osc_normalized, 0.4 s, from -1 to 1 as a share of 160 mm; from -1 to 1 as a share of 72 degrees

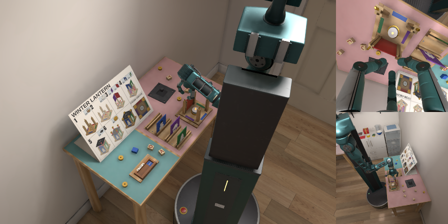R 245 304 166, 8 15 -98, -91 42 -1, 30, tips 0 -23 153, 21 12 152, -20 11 152. Base. Camera -913 44 1469, 60 19 -78, 31 -95 1

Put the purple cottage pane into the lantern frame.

[-0.164, 0.024, -0.016, 0.336, 0.096, -0.486, 0.58, 0.000, 0.000, 0.000, 0.000, 0.000, 0.000, 0.000, 0.000, 0.000, 0.000, 0.000, 0.000]
